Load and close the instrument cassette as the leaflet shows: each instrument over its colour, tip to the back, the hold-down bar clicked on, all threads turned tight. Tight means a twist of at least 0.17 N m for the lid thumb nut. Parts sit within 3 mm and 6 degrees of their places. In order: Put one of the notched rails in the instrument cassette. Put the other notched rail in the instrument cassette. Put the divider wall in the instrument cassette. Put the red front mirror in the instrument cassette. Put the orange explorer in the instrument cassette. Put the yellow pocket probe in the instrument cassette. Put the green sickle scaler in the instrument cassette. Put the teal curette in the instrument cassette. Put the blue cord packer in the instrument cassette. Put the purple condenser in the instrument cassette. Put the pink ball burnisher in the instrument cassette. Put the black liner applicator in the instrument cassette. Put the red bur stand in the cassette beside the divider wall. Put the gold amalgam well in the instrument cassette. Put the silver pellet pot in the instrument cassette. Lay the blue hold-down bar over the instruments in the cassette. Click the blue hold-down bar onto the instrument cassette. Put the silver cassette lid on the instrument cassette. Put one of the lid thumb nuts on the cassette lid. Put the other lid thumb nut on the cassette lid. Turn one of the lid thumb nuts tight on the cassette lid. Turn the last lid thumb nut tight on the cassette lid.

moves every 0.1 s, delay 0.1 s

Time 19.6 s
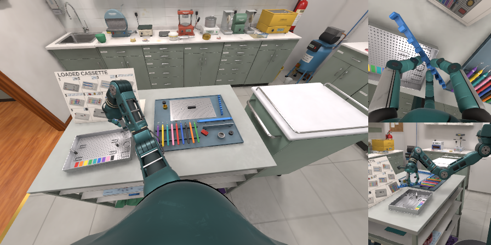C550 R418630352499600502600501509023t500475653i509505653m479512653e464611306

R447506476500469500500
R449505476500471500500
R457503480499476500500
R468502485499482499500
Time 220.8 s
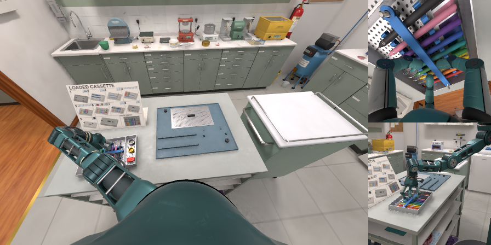C550 R384662328486599498423488437032t500476637i521512637m479512637e436603284

hold
R500500500
Rt500503500i498499500m503498500
R500500500t500505500i496497500m505497500
R500501500
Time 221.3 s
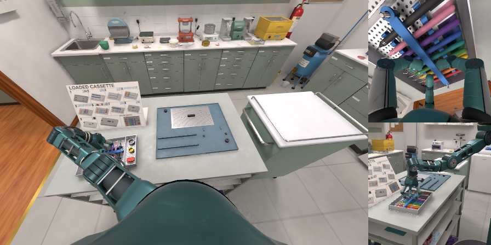C550 R385662328486599497423488437030t500477637i521512637m480512637e436603284

R500501500t500504500i496497500m505497500
R500501500t500503500i496497500m505497500
R500501500t500503500i496497500m505497500
R500501500t500504500i496497500m505497500
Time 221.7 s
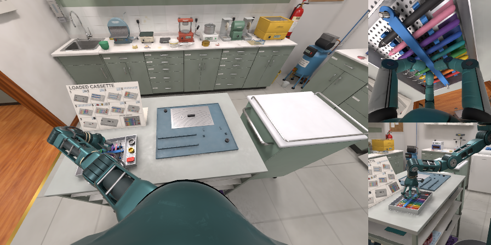C550 R384663328486599497423488437018t500482637i516509637m486508637e435603284

R500502500t500504500i495497500m505497500
R500503500t500504500i495497500m505497500
R500504500t500504500i495497500m505497500
R500505500t500505500i495497500m505497500
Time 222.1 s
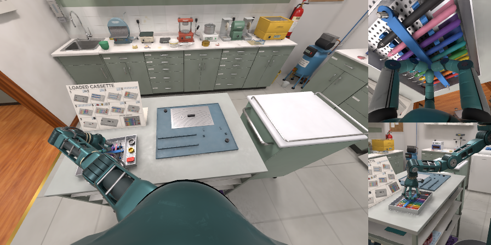C550 R384664328486599497423488437005t500488637i510505637m492505637e435603284

R500507500t500505500i495497500
R501510500t500504500i495497499m503498499
R501513499t500504500
R501516499t500502499i495497497m506497496
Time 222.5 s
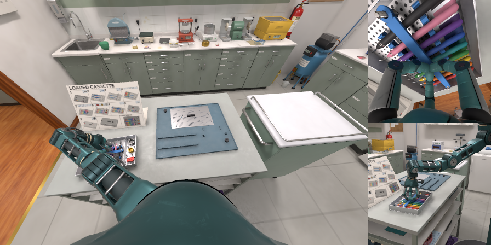C550 R384665329485599498423488437000t500492636i507504637m494504637e434602285

R500519499t500509493i486492488m515492487
R500520500t500514488i479488479m522487478
R500520500t500516487i477487477m523486475
R500518500t500516488i478487478m523487477
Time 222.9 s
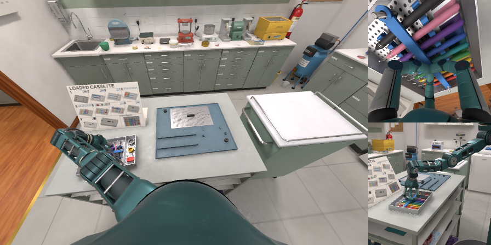C550 R383666330485599498423488437000t500493634i506504634m494503635e433600286

R500511500i478487479m523487478
R500503500
R500496500
R500490500
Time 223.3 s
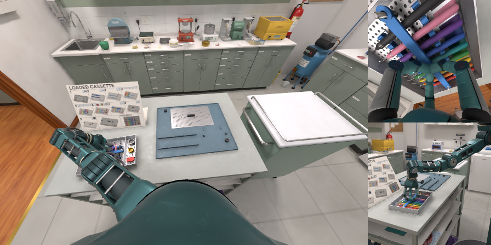C550 R384665328486599497423488437000t500493635i506504635m495503636e435602285

R501490499i478487477m523487476
Rt500516486
hold
hold
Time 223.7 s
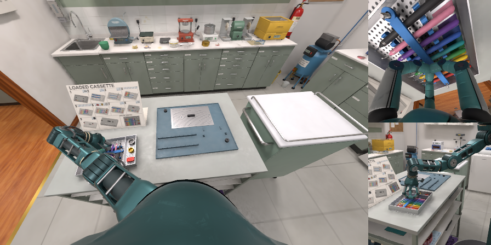C550 R384662328486599498423488437000t500493635i506503636m495503636e435603285

hold
R500481500
R501464500t500513490i481489482m520488481
R500472500t500509492i485492487m515491486
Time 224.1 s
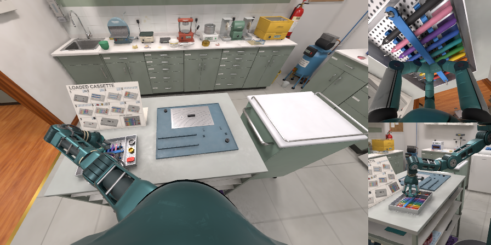C551 R384657328486599498423488437000t500493635i506503636m495503636e436603284

Rt500505495i490494491m511494491
Rt500501498i495497496m505497496
R500501500t500498500i499499499m502499499
Rm502499498
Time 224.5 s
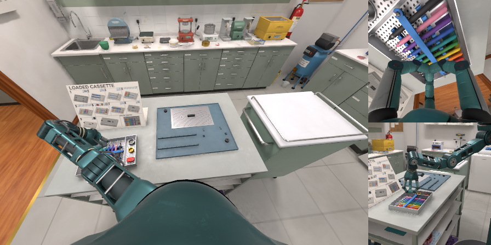C550 R384653328486599497423488437000t500492635i506504636m494503637e435602285

Ri499499498m502499498
Ri499499498m502499498
Rt500494505i506504506m494503506
Rt500472517i527516518m472516518
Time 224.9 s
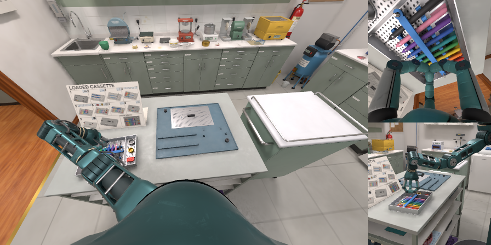C550 R384653328486599497423488437000t500490636i507504636m494504637e435602285

Rt500447520i547527520m448530519
Rt500441513i557533510m446531512
Rt500456502i540523501m460523500
Rt500476497i524514496m476514495
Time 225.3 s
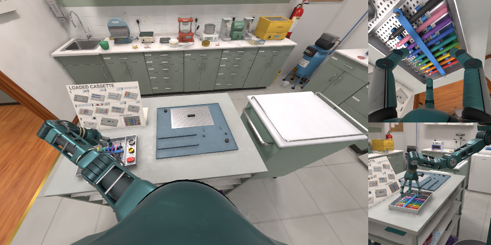C550 R385653328486599497423488437116t500434657i558533657m443533658e435602285

Rt500487497i510506497
Rt500493498i505503498
R501499502t500502499i500500499m501500499
R506497513t500513499i494496499m507496499
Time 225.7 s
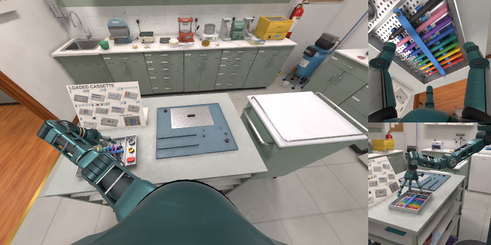C550 R385653328486599497423488437148t500416653i573542653m426542653e435602285

R513493526t500514499i490494499m511494499
R522489538t500510499i491495499m509495499
R530487547499501500500t500505500i490495500m509495500
R535487550t500504500i489494500m510494500
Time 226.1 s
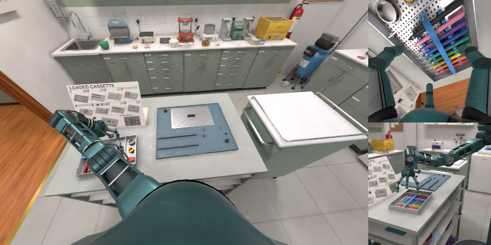C550 R392649341486599497423488437125t500431652i562536652m438536652e438600291

R536486548t500504500i489494500m511494500
R538486545t500505500i490494500m510494500
R540485544t500506500i490494500m510494500
R543486542t500507500i489494500m510494500
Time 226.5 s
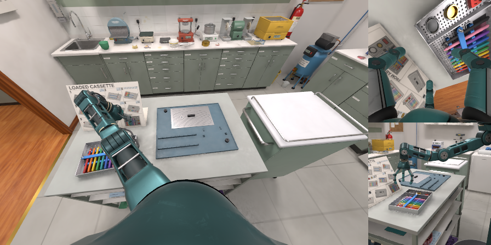C550 R408643362486599496423487438103t500436653i550529652m450529652e445594303

R545486540501501499500t500508500i490494500m510494500
R547486538t500509500i490494500m510494500
R548486535501501499500t500509500i490494500m510494500
R549486533501500498500t500508500i490494500m510494500
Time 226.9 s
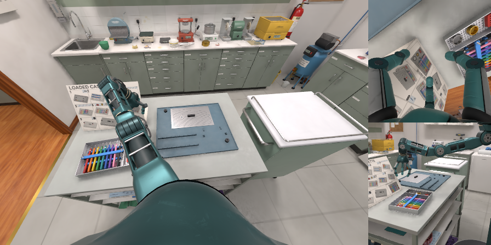C550 R428637379487599497422488438078t500446653i538522652m461522653e455589313

R550486531501500498500t500511500i490494500m511494500
R552486528501501498500t500512500i490494500m511494500
R554486526501501498500t500512500i496497500m505497500
R555486524501501498500t500512500i495497500m505497500
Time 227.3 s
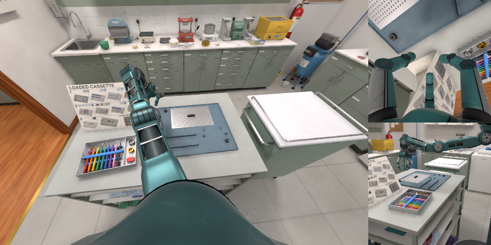C550 R451631392490599498422490439051t500459653i527515653m474515653e467583321

R555486521501501498500t500512500
R556486518501501497500t500507498i489494496m511494496
R557485516501501497500t500502500i499499500m501499500
R558486514501501497500t500504499i497498499m504498499
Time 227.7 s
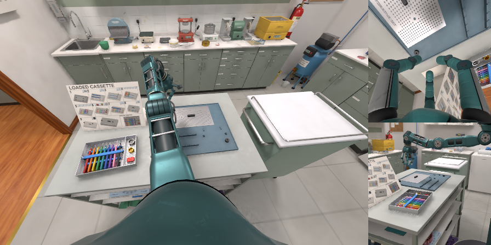C550 R476625400493600499420494440033t500472652i520511651m480511651e479578327

R558486512501501497500t500514496i487492494m513492494
R558486509501501497500t500501500i503501501m497502501
R557486506500501497500t500498501
R548488504500500497500
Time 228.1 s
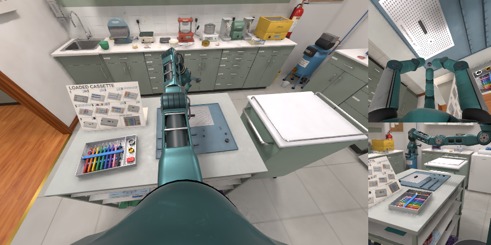C550 R505618405498600500419498441028t500476651i518511651m482511651e496572330

R535491502501500497500
R518496501
R505499500
hold
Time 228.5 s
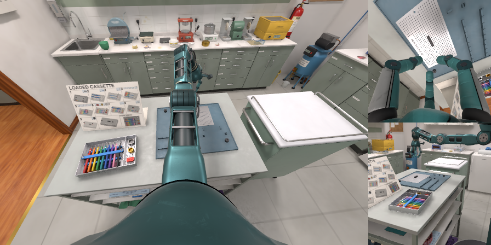C550 R514615406500600500419500441036t500474652i523513652m477513652e500571330

hold
hold
R500503500
R500509500
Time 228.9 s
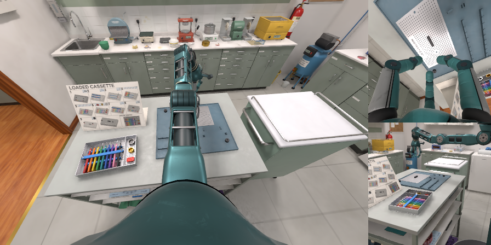C550 R514616406500600500419500441036t500474652i523513652m477513652e500571330

R500513500e499508501
R500512501e500508501
R500512500e500512501
R500509500e499510501
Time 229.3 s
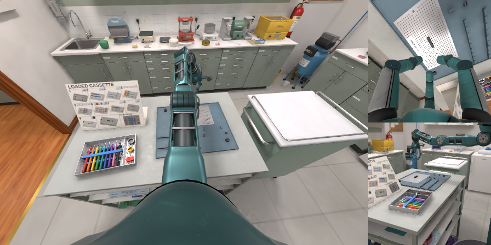C550 R514618406500600500419500441036t500474652i523513652m477513652e500572330

R500509500e499509501
R500510500e499510501
R500512500e500511501
R500510500e500510501
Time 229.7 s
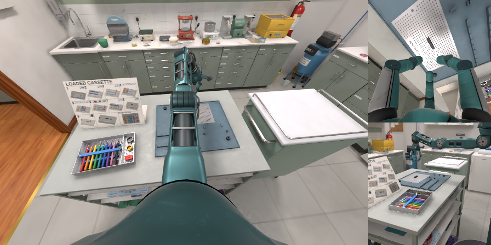C550 R514618406500600500419500441036t500474652i523513652m477513652e500572330

R500509500e500510501
R500511500e500511501
R500513499e500514501
R500511500e500512501
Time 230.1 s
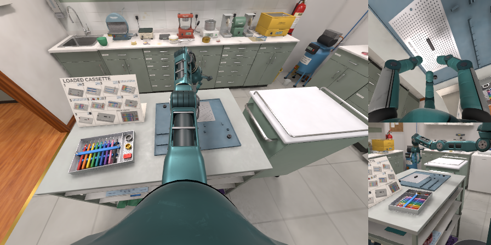C550 R514618406500600500419500441036t500474652i523513652m477513652e500572330

R500514500e500513501
R500513500e500512501
R500511500e500511501
R500512500e500512501
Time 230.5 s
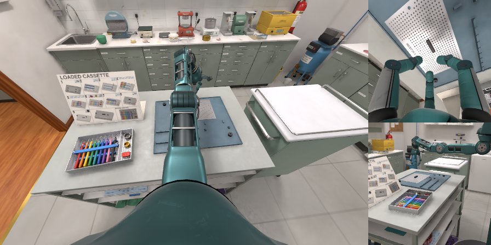C550 R514618406500600500419500441036t500474652i523513652m477513652e500572330

R500514499e500515501
R500512500e500512501
R500512500e500511501
R500510500e500509501
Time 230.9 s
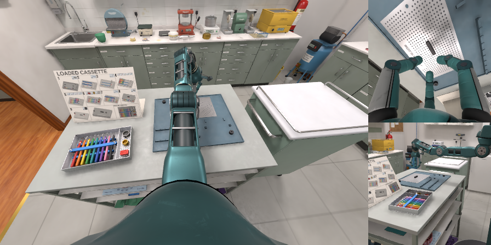C550 R514618406500600500419500441036t500474652i523513652m477513652e500573330

R500509500e500509501
R500512500e500512501
R500513499e500515501
R500512500e500512501
